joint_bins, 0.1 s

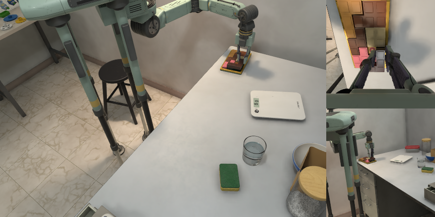R joints -28 85 85 107 -87 -96 62, 663 -210 54, 0 0 -100, 62 -78 0, 24. Torso joints 613. Base. Camera -55 -1129 872, 18 68 -71, 92 -37 -12

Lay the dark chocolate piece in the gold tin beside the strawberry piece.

128 127 129 128 129 129 128 40 128 128 128 128
